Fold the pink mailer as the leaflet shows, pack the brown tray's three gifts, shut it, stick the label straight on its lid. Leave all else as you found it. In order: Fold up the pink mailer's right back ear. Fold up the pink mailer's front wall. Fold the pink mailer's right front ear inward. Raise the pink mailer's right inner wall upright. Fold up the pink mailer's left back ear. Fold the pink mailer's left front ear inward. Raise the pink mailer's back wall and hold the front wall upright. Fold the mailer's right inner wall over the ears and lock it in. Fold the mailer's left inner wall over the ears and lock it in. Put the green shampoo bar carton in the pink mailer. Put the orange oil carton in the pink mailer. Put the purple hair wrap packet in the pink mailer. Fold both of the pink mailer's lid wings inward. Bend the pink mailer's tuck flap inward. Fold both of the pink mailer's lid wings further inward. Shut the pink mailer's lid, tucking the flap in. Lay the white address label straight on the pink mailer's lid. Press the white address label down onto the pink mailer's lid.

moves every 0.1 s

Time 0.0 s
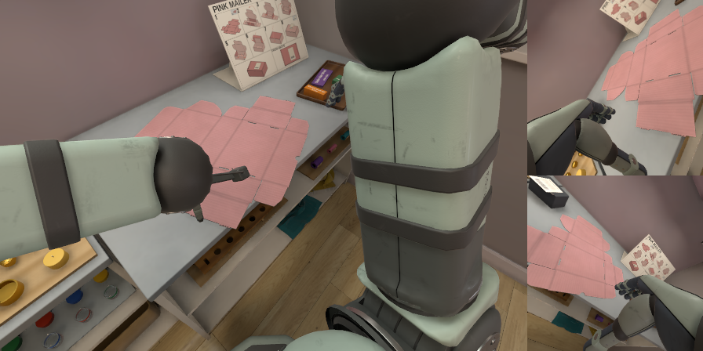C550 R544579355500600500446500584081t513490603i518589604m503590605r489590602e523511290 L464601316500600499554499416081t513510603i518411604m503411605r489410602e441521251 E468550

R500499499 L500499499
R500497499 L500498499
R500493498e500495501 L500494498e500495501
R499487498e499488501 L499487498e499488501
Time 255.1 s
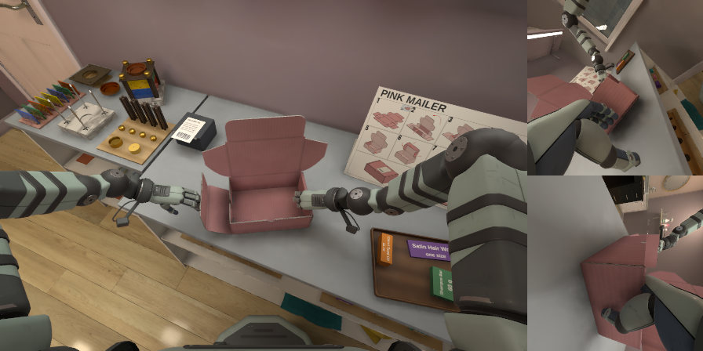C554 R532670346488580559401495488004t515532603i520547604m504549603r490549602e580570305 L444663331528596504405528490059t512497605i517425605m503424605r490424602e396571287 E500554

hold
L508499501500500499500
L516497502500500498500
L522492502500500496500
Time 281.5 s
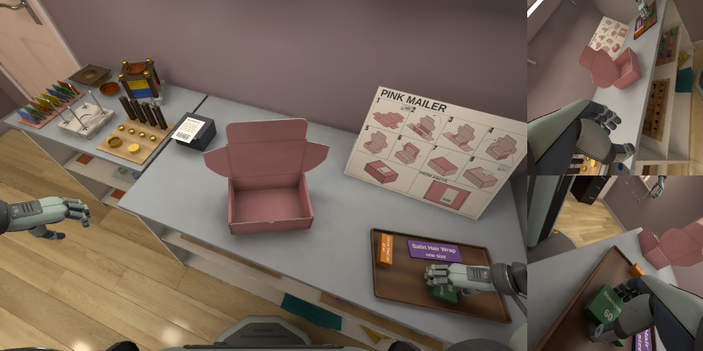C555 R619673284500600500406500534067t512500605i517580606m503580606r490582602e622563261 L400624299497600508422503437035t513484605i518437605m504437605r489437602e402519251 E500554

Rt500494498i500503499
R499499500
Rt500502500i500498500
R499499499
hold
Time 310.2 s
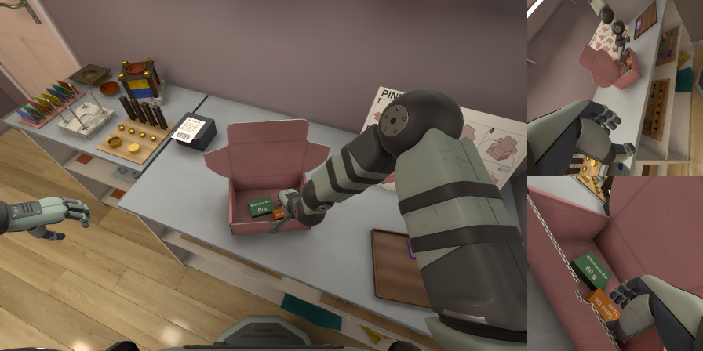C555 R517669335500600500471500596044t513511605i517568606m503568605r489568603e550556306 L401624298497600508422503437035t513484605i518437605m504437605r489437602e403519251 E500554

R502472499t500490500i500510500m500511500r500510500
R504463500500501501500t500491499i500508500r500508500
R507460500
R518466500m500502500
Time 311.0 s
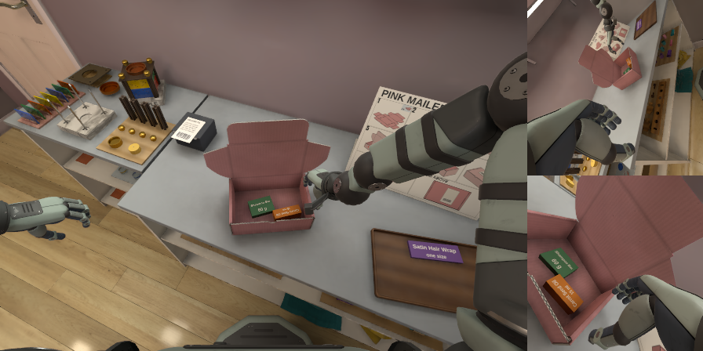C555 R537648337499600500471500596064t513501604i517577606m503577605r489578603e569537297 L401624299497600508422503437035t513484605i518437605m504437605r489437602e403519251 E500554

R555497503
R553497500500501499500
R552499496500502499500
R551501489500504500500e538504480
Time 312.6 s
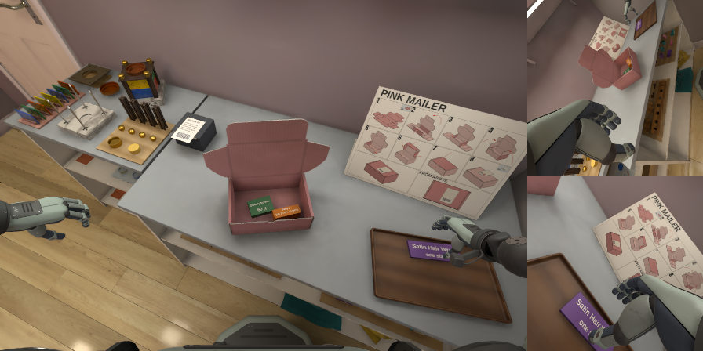C555 R617656307500600501509500600064t513501604i517577606m503577605r489578603e616543261 L400624299497600508422503437035t513484605i518437605m504437605r489437602e402519252 E500554

R520503488500504500500
R510501494
hold
hold
hold
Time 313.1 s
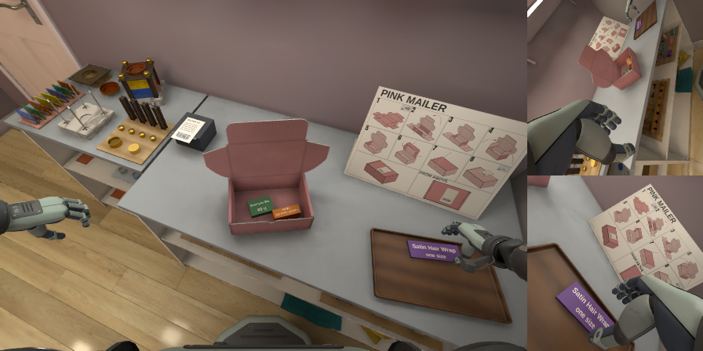C555 R621656305499600501511500599064t513501604i517577606m503577605r489578603e617544259 L401624299497600508422503437035t513484605i518437605m504437605r489437602e402519251 E500554

hold
hold
R499500499
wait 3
R499505499e504506497
R499512499
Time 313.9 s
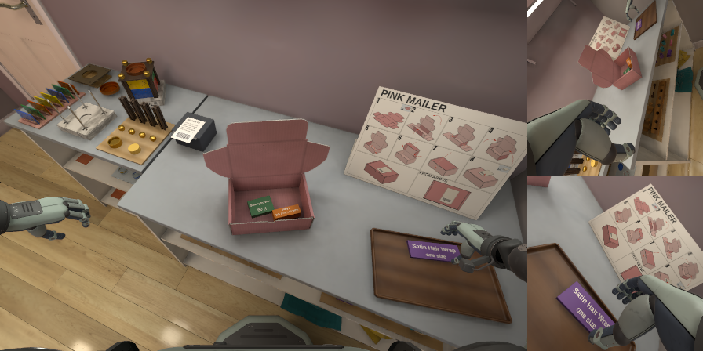C555 R621657305500600501511500599064t513501604i517577606m503577605r489578603e618544259 L401624299497600508422503437035t513484605i518437605m504437605r489437602e402519251 E500554

R499520500
R499525500
R500523500
R500518499
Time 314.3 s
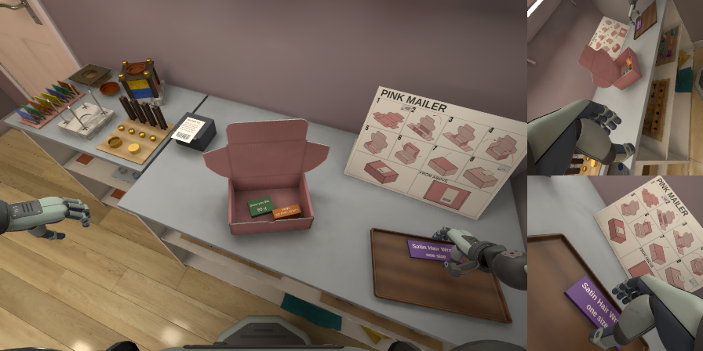C555 R620667306499600501511500599064t513501604i517577606m503577605r489578603e622554258 L400624299497600508422503437035t513484605i518437605m504437605r489437602e402519251 E500554

R500512498
R500507498
R499503499
hold
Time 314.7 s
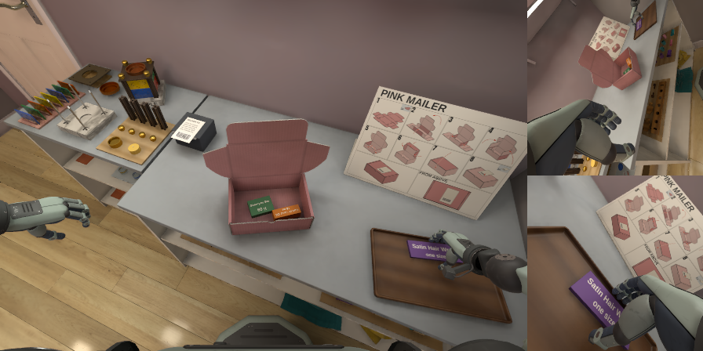C555 R621671305499600500511500599064t513501604i517577606m503577605r489578603e623558257 L401624299497600508422503437035t513484605i518437605m504437605r489437602e402519252 E500554

hold
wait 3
R500500499
hold
R500501499
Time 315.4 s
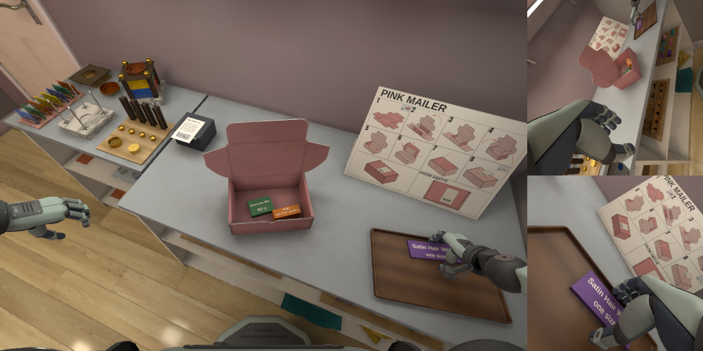C555 R621671305499600501511500599064t513501604i517577606m503577605r489578603e623559256 L401624299497600508422503437035t513484605i518437605m504437605r489437602e402519251 E500554

hold
R499501498
R499500495
R499500493
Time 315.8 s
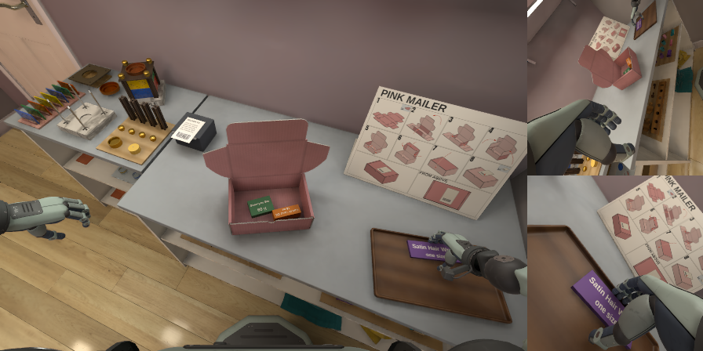C555 R620672305499600501511500599064t513501604i517577606m503577605r489578603e624559256 L401624299497600508422503437035t513484605i518437605m504437605r489437602e402519251 E500554

R499500493
R499501495
R500501499501500500500
R500501501
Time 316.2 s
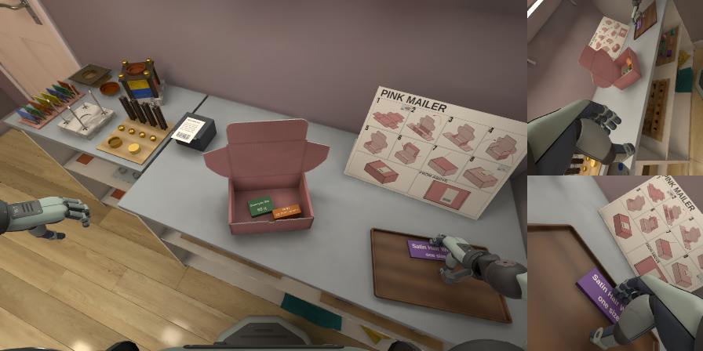C555 R620672303500600501511499599064t513501604i517577606m503577605r489578603e624559256 L401624299497600508422503437035t513484605i518437605m504437605r489437602e402519252 E500554

R500501501501500500500
R500500501m500501500
hold
Rm500502500
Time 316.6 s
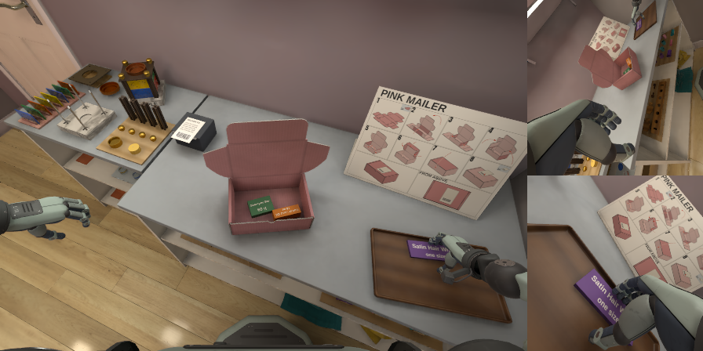C555 R620672304500600502511498599063t513501604i517577606m503577605r489578603e624560256 L401624299497600508422503437035t513484605i518437605m504437605r489437602e402519252 E500554

R500501499
hold
hold
Rm500502501
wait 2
R500501500500500500500
R500500502
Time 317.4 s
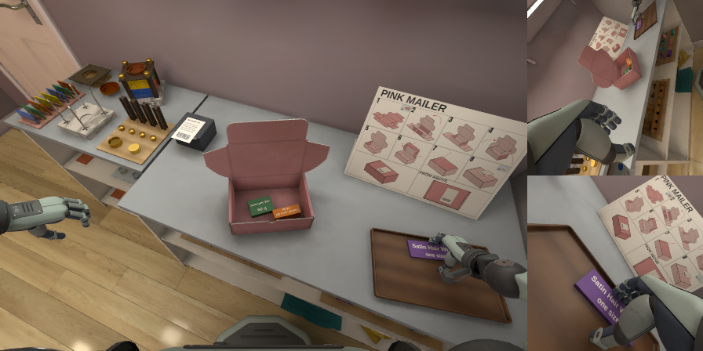C555 R620672305500600503511497599064t513501604i517577606m503577605r489578603e624560256 L401624299497600508422503437035t513484605i518437605m504437605r489437602e402519252 E500554

R499500503
R499500504
R499501503
Rm500500499
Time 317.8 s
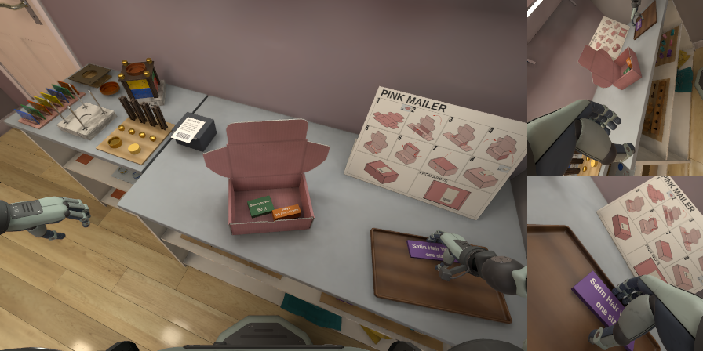C555 R620673306500600502511498599064t513501604i517577606m503578605r489578603e624561256 L401624299497600508422503437035t513484605i518437605m504437605r489437602e402519252 E500554

hold
Rm500499500
hold
R500500499
hold
R499500499
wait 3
R500500498i501500499
R501501498
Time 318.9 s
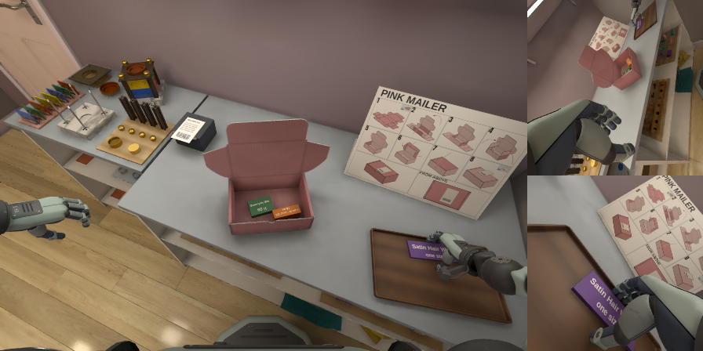C555 R620673306500600502511498599064t513501604i518577605m503578605r489578603e624561255 L401624299497600508422503437035t513484605i518437605m504437605r489437602e402519251 E500554

R501501497
R501502496
R500499499
hold
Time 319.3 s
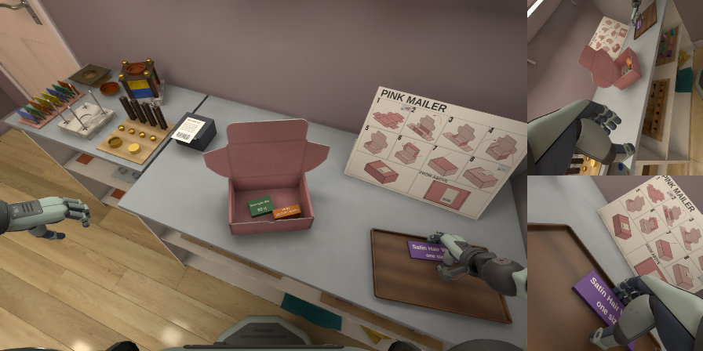C555 R620673305500600503511498599064t513501604i518578605m503578605r489578603e624561255 L401624299497600508422503437035t513484605i518437605m504437605r489437602e402519252 E500554

Ri499500501m500499500
hold
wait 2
R499499496
R499499493
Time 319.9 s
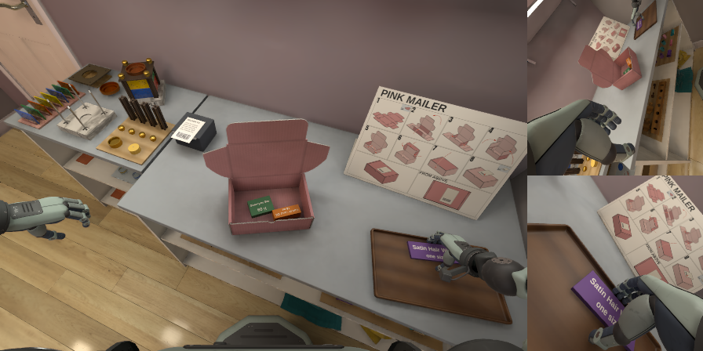C555 R620673305500600502511498599064t513501604i517578606m503578605r489578603e624561255 L401624299497600508422503437035t513484605i518437605m504437605r489437602e402519251 E500554

R499499492
R499499493
R500499496
R501500501
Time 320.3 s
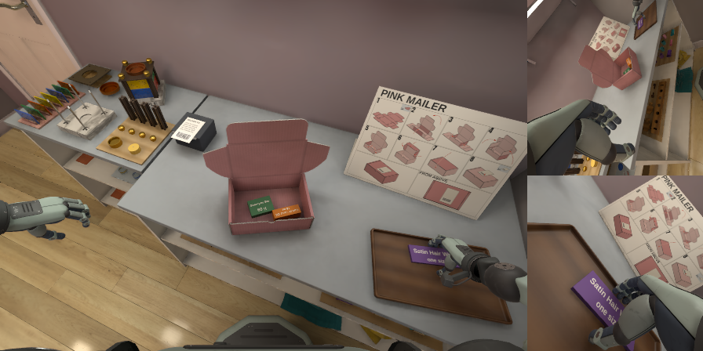C555 R620673303500600502511498599064t513501604i517578606m503578605r489578603e624560255 L401624299497600508422503437035t513484605i518437605m504437605r489437602e402519252 E500554

R501501502
R501503500
hold
hold
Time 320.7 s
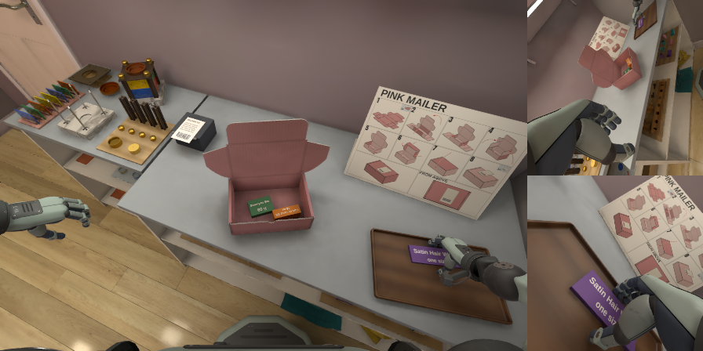C555 R620674303500600502511498599064t513501604i517578606m503577605r489578603e624562255 L400624299497600508422503437035t513484605i518437605m504437605r489437602e402519251 E500554

hold
hold
R499500499
R499501499
R500501499
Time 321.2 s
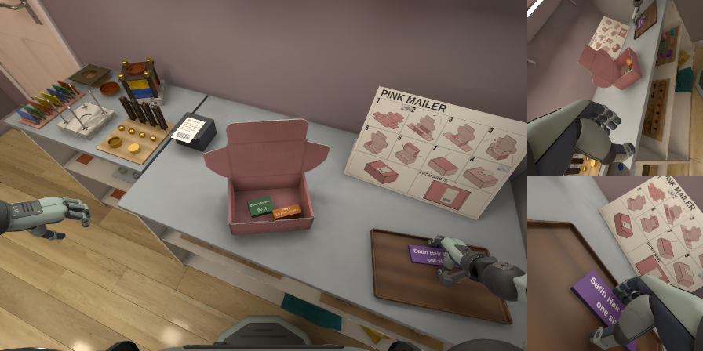C555 R620674303500600502511498599064t513501604i517578606m503577605r489578603e625562255 L401624299497600508422503437035t513484605i518437605m504437605r489437602e402519251 E500554

R500501499
R500501499
R500499499
hold
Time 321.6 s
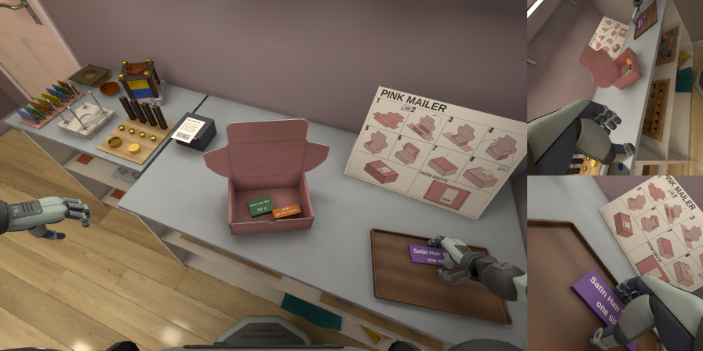C555 R620674303500600502511498599064t513501604i517578606m503577605r489578603e625562255 L401624299497600508422503437035t513484605i518437605m504437605r489437602e402519252 E500554

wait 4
Rt500502500i500501500r500501500
Rt500506500i500497500m500496500r500497500
Rt500507500i500496500m500495500r500496500
Rt500507500m500495500
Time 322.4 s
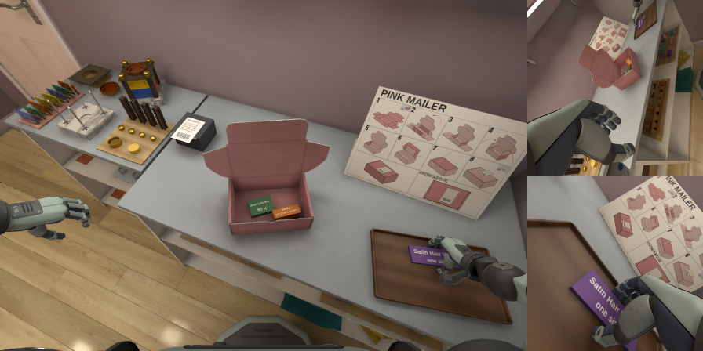C555 R620674303500600502511498599056t513506604i517575606m503574605r489575603e625562255 L401624299497600508422503437035t513484605i518437605m504437605r489437602e402519251 E500554

Rt500506500i500496500m500495500r500496500
Rt500506500i500496500m500495500r500496500
Rt500505500i500496500m500495500r500496500
Rt500505500i500496500m500495500r500496500
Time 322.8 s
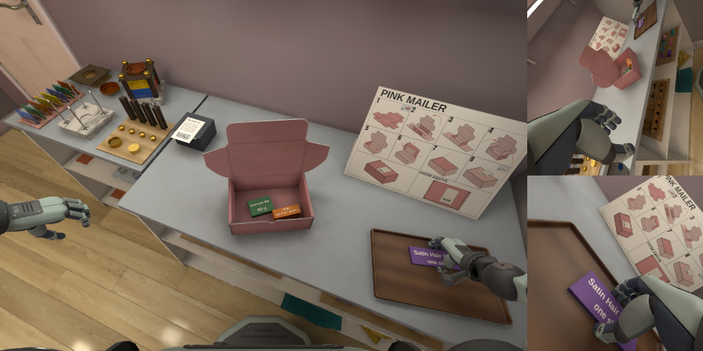C555 R620674303500600502511498599048t513510604i517571606m503570605r489571603e625562255 L401624299497600508422503437035t513484605i518437605m504437605r489437602e402519252 E500554

Rt500499500i500496500m500501500r500495500
Ri500496500m500501500r500495500
Rt500501500i501500500m500499500r500495500
Rt500507500i500499500m500497500r500500499
Rt500509500i500498500r500499499
